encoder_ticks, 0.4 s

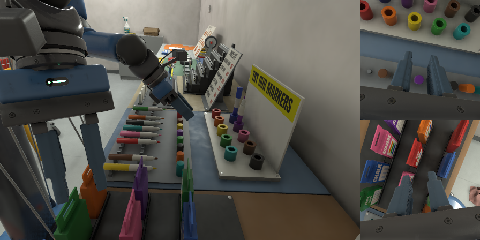R joints 19 -17 130 -17 -93 -143, 352 -379 175, 22 -38 -90, -86 -50 0, 27. L joints -43 -1 94 -32 -64 -129, 488 -15 95, 67 3 -74, 3 -100 -1, 27. Torso joints 802. Base. Camera 453 -543 346, 2 88 -47, 100 0 5
2269,1855,3529,1860,994,416,27,1563,2037,3119,1682,1316,580,27,802,0,0,2048

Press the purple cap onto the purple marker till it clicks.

2269,1854,3530,1860,994,417,27,1561,2044,3087,1760,1293,550,27,802,0,0,2048
